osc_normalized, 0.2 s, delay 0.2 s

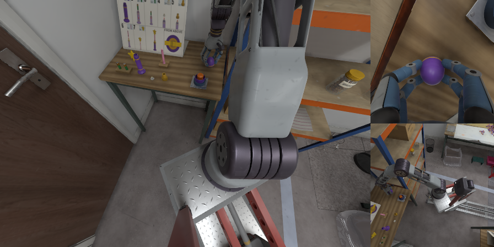R 844 -264 829, 1 0 -100, 3 100 0, 37, tips 18 -26 146, 18 26 146, -18 26 146, -18 -26 146. Base. Head -25 62. Camera 287 163 1313, 42 -20 -88, -42 -91 0

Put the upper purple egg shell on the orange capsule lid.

[-0.148, 0.171, 0.128, 0.002, 0.005, 0.000, 0.66, 0.000, 0.000, 0.000, 0.000, 0.000, 0.000, 0.000, 0.000, 0.000, 0.000, 0.000, 0.000, 0.000, 0.000, 0.000, 0.000, 0.000]
